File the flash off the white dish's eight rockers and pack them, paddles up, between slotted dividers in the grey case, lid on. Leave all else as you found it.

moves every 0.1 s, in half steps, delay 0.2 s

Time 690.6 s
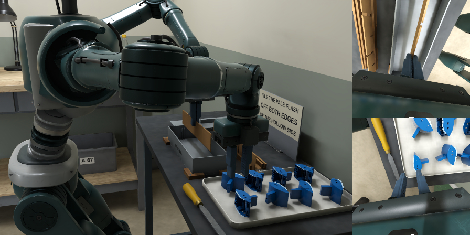C518 R538588418500600500593500536024e495521358 L518589505501600499403501474002e485494561

L503502499
L503504497
L503508497498500499500
L501510498
L500510500
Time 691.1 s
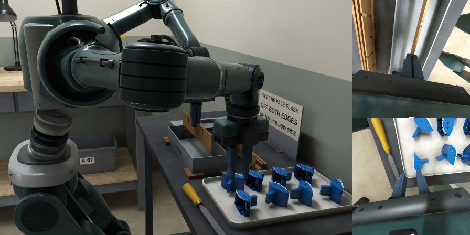C518 R538588418500600500593500536024e495521358 L519589505502600499403501474002e485495561

L499508502502500501500
L501506503
L500506500504500502500
L500508500
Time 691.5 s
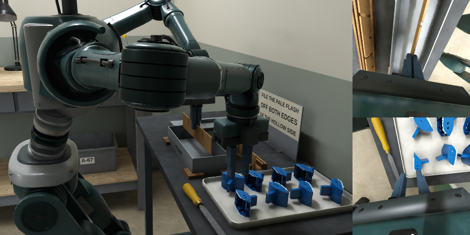C518 R538588418500600500593500536024e495521358 L519591505501600499404501474002e486496561

L501510498504500502500
L501510498
L500510500
L500508500
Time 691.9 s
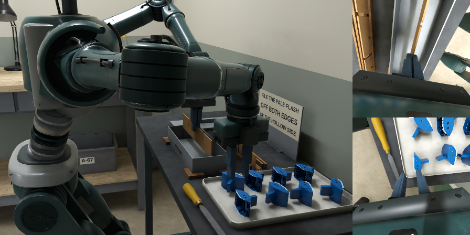C518 R538588418500600500593500536024e495521358 L519593505500600501403501474002e487497559

hold
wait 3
L498502499502502501500
hold
hold
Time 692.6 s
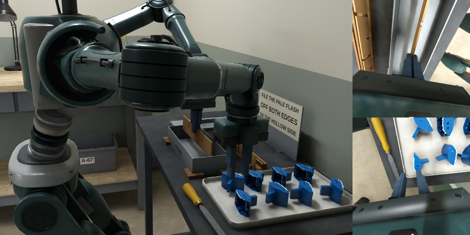C518 R537588418500600500593500536024e495521358 L519594505501600500404501474002e487497559

hold
hold
hold
L499504502
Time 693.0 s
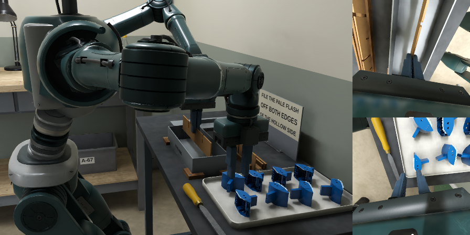C518 R538588418500600500593500536024e495521358 L518594504500600501403501475002e488497559

L501510503
L501512503
L502512501
L500512500
L500512500
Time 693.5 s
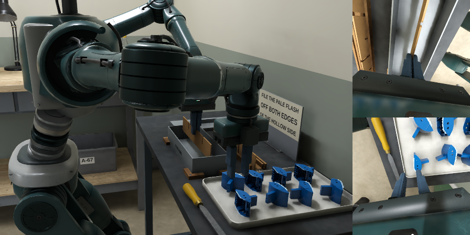C518 R538588418500600500593500536024e495521358 L518596505500600501403500475002e488499559

L500510500
L500512500
L500512500
L500512500
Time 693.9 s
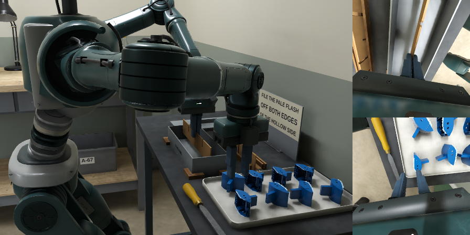C518 R538588418500600500593500536024e495521358 L518598505500600501403501475002e489500558

L500512500
L500512500
L500512500
L500512500
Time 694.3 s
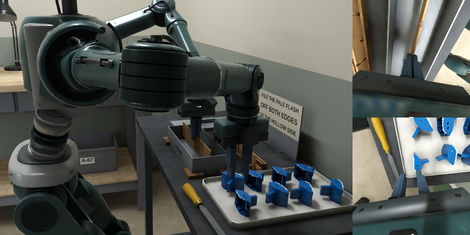C518 R538588418500600500593500536024e495521358 L518601505500600501403501475002e490501558

L500512500
L500512500
L500510500
L500510500
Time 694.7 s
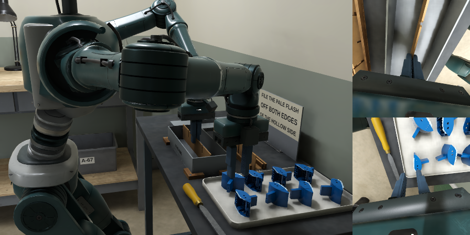C518 R538588418500600500593500536024e495521358 L518604505500600501403501475002e490503557

L500508500
hold
hold
L500500500
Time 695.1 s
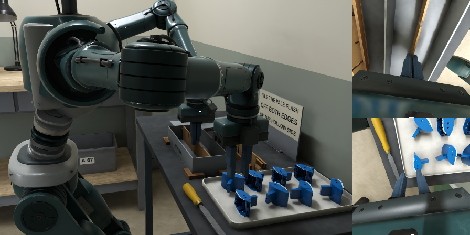C518 R537588418500600500593500536024e495521358 L518604505500600502403501475002e491503557

hold
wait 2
L500500500500500500518
hold
hold
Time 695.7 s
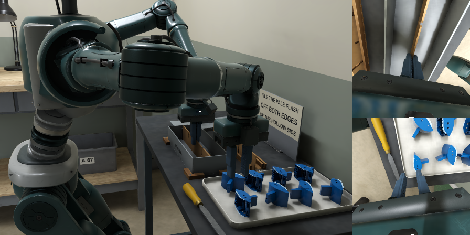C518 R537588418500600500593500536024e495521358 L518604505500600501403501475002e491503557

hold
hold
L500496500
L500486500
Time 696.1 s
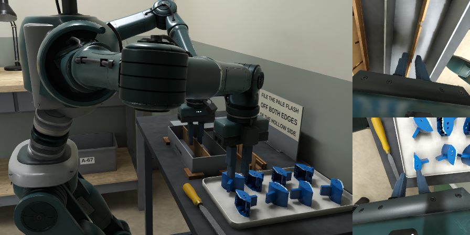C518 R538588418500600500593500536024e495521358 L518604505500600502403501475020e491503557

L505470498
L511460494
L527456490
L547460484
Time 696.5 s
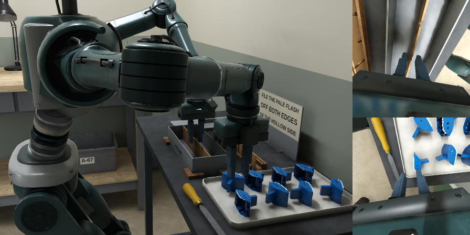C518 R538588418500600500593500536024e495521358 L519600504500600501403501475020e489501558

L571472475
L588486468498500499500
L598496464
L600502465500500500506
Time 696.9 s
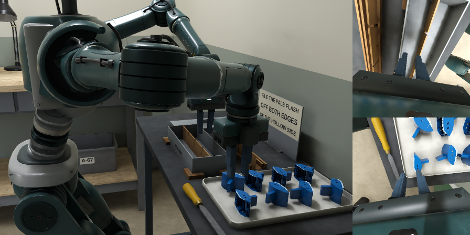C518 R537588418500600500593500536024e495521358 L530593501500600501403501474020e492504553

L588504468
L573504474
L552502482499500497500
L534502489
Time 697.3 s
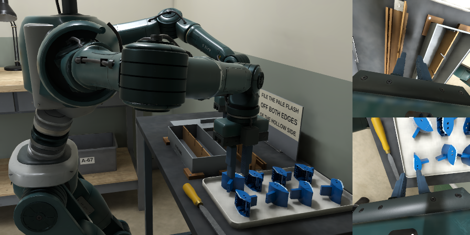C518 R538588418500600500593500536024e495521358 L549593494499600501403500474026e497514540

L516502494
hold
hold
hold
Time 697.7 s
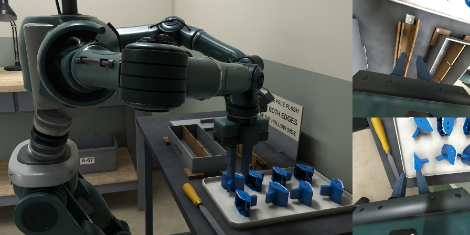C518 R538588418500600500593500536024e495521358 L555594492500600501403500474026e498517536

L501510503501500498488
L501522503
L499538502
L499546502
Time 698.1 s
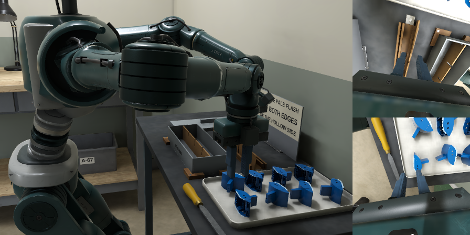C518 R538588418500600500593500536024e495521358 L556595492501600501403501474021e498518536

L501542503
L501530503
L500514500
hold
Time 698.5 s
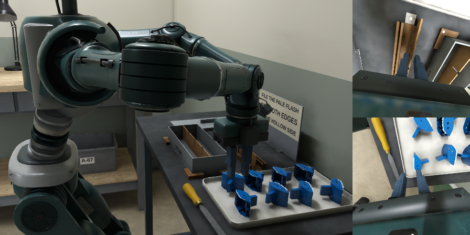C518 R538588418500600500593500536024e495521358 L556603493501600501403501474014e499523535

hold
L500500500500500500486
hold
hold
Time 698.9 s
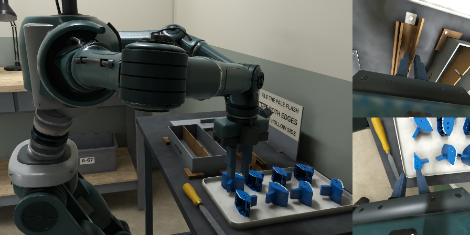C518 R538588418500600500593500536024e495521358 L556604493501600501403501474011e499524535

hold
hold
hold
L500492500
L500480500
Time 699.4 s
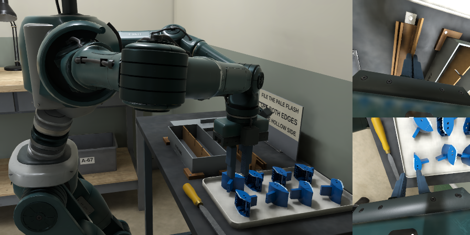C518 R537588418500600500593500536024e495521358 L555604493501600501403501474001e499524535

L500460500500498500500
L498444499500496500500
L486434498500484500500
L471436496500470500500
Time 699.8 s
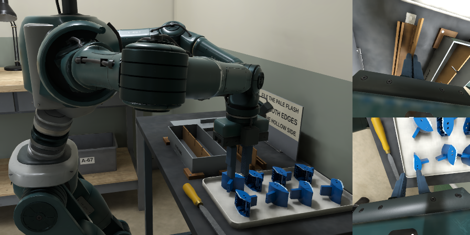C518 R538588418500600500593500536024e495521358 L555597493501600501404501473001e498519536

L454452494498450499500
L442472493496432498500
L431488492496420498500
L423496491497412497500
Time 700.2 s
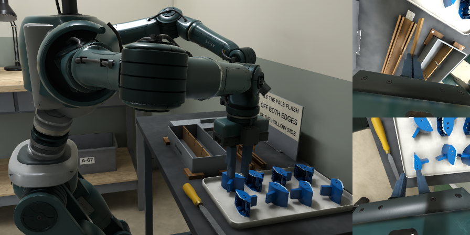C518 R538588418500600500593500536024e495521358 L547587491503600500418502443001e495507542

L419500489497410497500e474434499
L421502490498408495500
L424504489500410496500
L428506489500416496500
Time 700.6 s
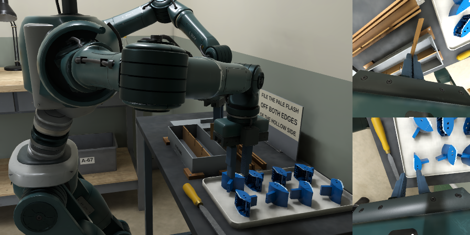C518 R538588418500600500593500536024e495521358 L531586489507600500468502405001e490493542

L441508490500430496500
L454510494501446498500e490482480
L473510496501468498500e501500494
L487510499500484500500
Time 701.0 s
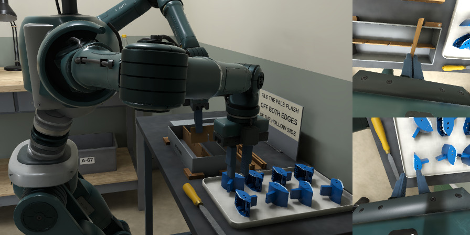C518 R537588418500600500593500536024e495521358 L518588487509600503519502402001e485485536

L495506497500494500500
hold
hold
hold
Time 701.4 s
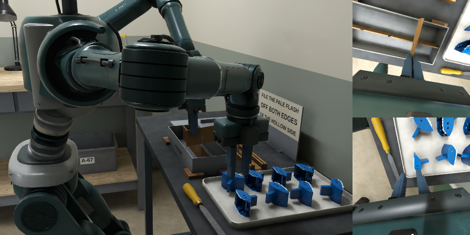C518 R538588418500600500593500536024e495521358 L516589486509599504526502403001e486485535

L501502498497500501500
L501504494497500503500
L499508493497500503500
L500510496
L499510497499502502500
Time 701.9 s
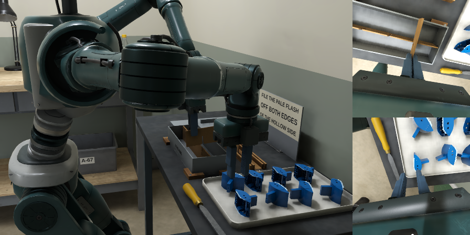C518 R538588418500600500593500536024e495521358 L516590485508600503526500403001e486486536

L498506499498500504500
L500504500497500505500
L502504501498500508500
L502506501498500510500
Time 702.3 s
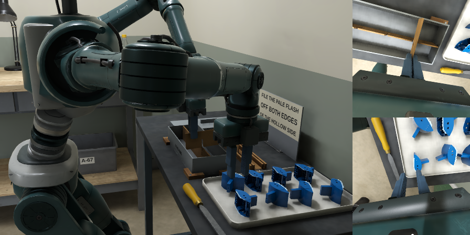C518 R538588418500600500593500536024e495521358 L516591485506600501526500403001e488488536

L502506501498500508500
L503508499497500505500
L503510499
L500512500
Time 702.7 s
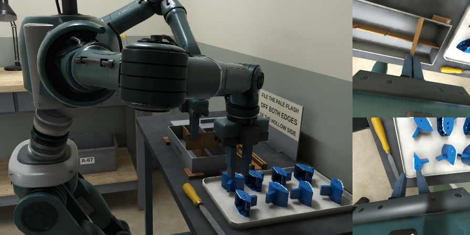C518 R538588418500600500593500536024e495521358 L516593485500600500525500403001e489492538

L500514500
L500514500
L500514500
L500514500
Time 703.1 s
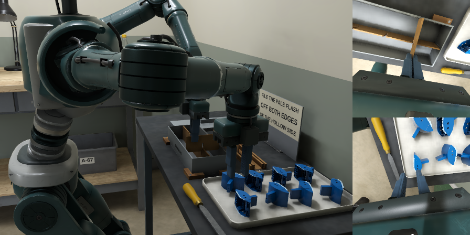C518 R537588418500600500593500536024e495521358 L517595485500600500525500403001e490493538

L500516500
L500516500e508518506
L500516500e510522511
L500514500e509520509
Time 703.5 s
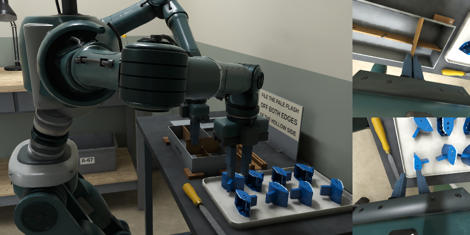C518 R537588418500600500593500536024e495521358 L517597485500600499525500403001e491495538

L500514500
L500514500
L500516500
L500516500
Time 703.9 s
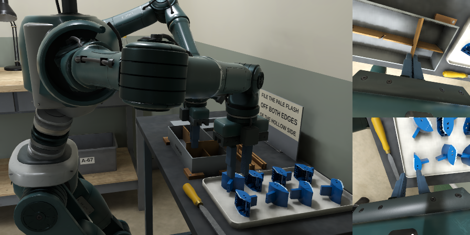C518 R537588418500600500593500536024e495521358 L517600485500600499526500403001e492498539

L500516500e505516503
L500514500e507520508
L500514500e507520510
L500514500e506518507
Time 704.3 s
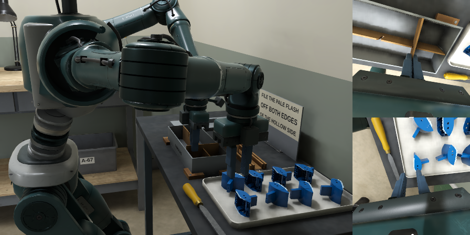C518 R537588418500600500593500536024e495521358 L517602485500600500525500403001e493500539

L500514500
L500512500
hold
hold
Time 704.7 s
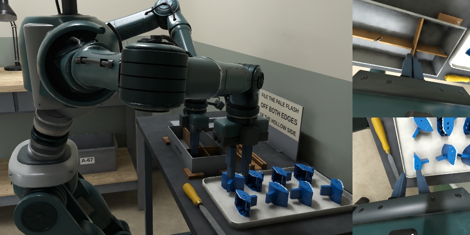C518 R537588418500600500593500536024e495521358 L517604485500600500526500403001e494502540

L502500501500500500500
hold
hold
hold
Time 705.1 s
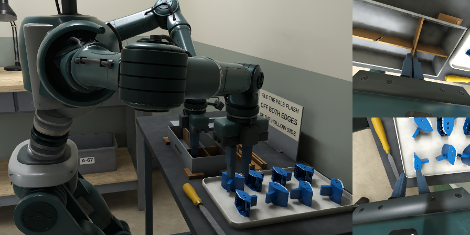C518 R538588418500600500593500536024e495521358 L517604485500600500525500403001e494502540

L500500500500500500518
hold
hold
hold
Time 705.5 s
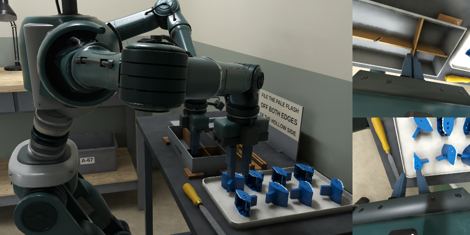C518 R538588418500600500593500536024e495521358 L517604485500600500525500403010e494502540

hold
L498496499
L498488499499500502500
L503470503499506502500
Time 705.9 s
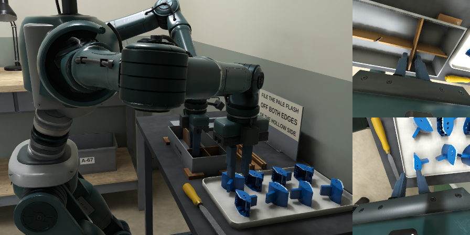C518 R538588418500600500593500536024e495521358 L517604485500600500525500403019e494502540

L508454510500512500500
L519450520500528500500
L531458532500544500500
L547474546500564500500
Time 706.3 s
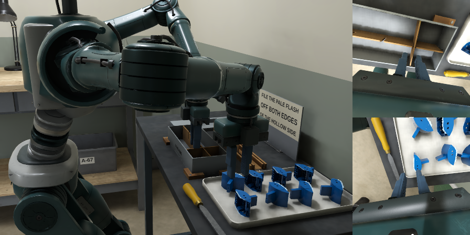C518 R537588418500600500593500536024e495521358 L518596487500600500516500401019e492499544

L557488557500580500500
L564500562498588499500
L567502564498592499506
L567504566498594499500e499534535
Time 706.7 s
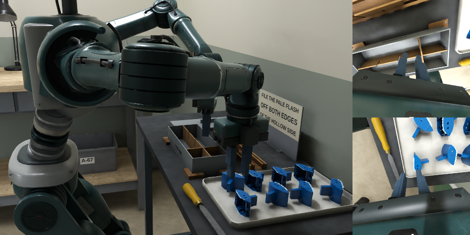C518 R538588418500600500593500536024e495521358 L529592498500600500464500407019e492504555

L566502563499592497500
L559502558499584497500
L553502553499574497500
L540502538500556500500
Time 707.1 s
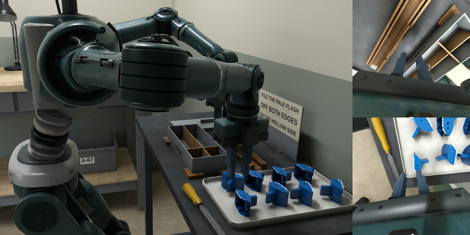C518 R537588418500600500593500536024e495521358 L543593512500600500415500447025e492511561

L526502525500536500500
L513500510501520498500
L505500504
hold
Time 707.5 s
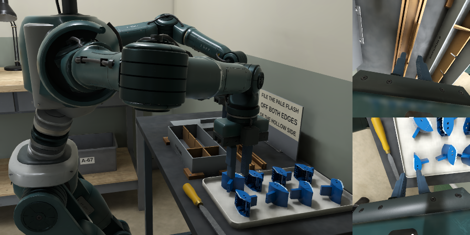C518 R538588418500600500593500536024e495521358 L549593518500600500404500474025e492515562

L500500500500500500500
hold
L500500500500500500488
L499508502
L497520505
L497536507503498499500
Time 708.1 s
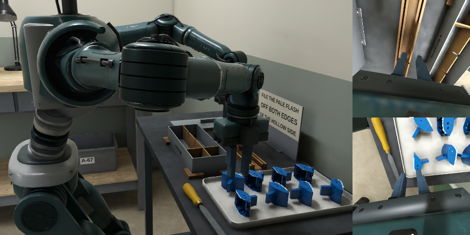C518 R538588418500600500593500536024e495521358 L549594518500600500403500474015e492515562

L497548507
L498546504
L499534502
L500518500
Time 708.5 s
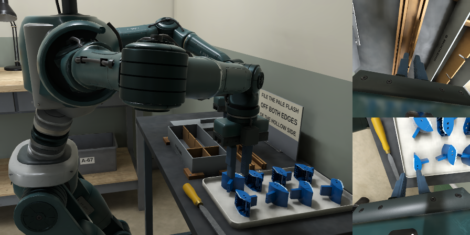C518 R538588418500600500593500536024e495521358 L548602520501600501404501474013e492520562

hold
hold
L500498500502500501486
hold
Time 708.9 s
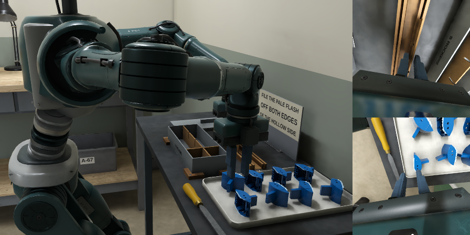C518 R538588418500600500593500536024e495521358 L548605520501600501404501474013e493521562

hold
hold
hold
hold
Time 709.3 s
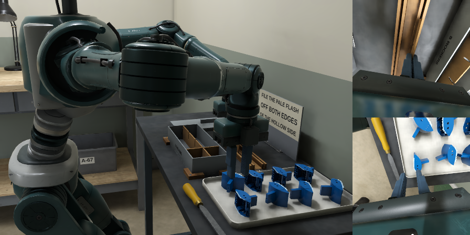C518 R538588418500600500593500536024e495521358 L548605520500600502404501474002e493521562

L500492500
L500480500
L500460500
L496442498498496499500
L487434494498484499500e486452511
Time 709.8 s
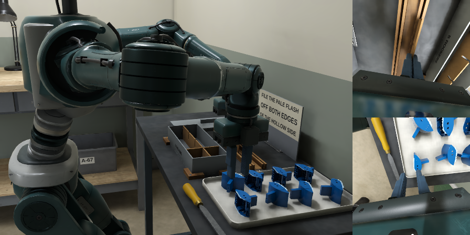C518 R538588418500600500593500536024e495521358 L548601520500600502404501474001e492519562

L474438490498470499500
L457452483498450499500
L444470479498432499500
L433488473496418498500
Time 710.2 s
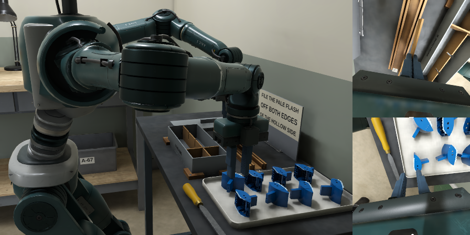C518 R538588418500600500593500536024e495521358 L543588518502600501411502454001e489509565

L427496471497412497500
L425500467497408497500e483450494
L427502468498408495500
L428504469498410495500
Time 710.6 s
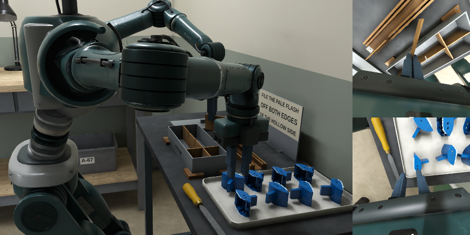C518 R538588418500600500593500536024e495521358 L528586511505600500454502411001e485499566

L432506471500416496500
L446508478502432496500
L459512483501446498500
L475512488501466498500
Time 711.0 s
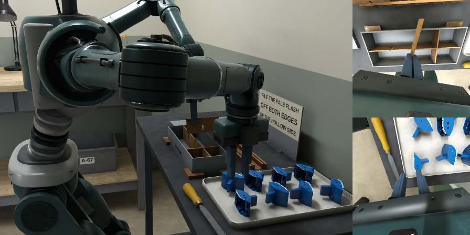C518 R537588418500600500593500536024e495521358 L515587505509600503510502401001e483490560

L487510494500484500500
L496506498500494500500
hold
hold
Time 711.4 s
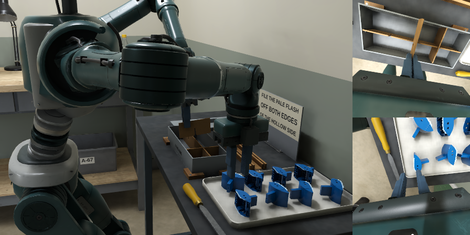C518 R538588418500600500593500536024e495521358 L511589503509600504526502403001e484489557

L500500500
hold
L500502496498502499500
L502506492496502500500
L502508492
L502510496
L500508500499500502500
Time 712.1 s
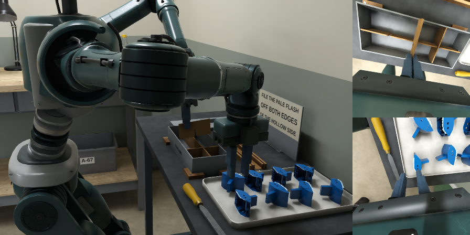C518 R537588418500600500593500536024e495521358 L511590503509600503525500403001e484489557

L498506499497500505500
L500504500498500508500
L502504501498500510500
L504506502498500508500
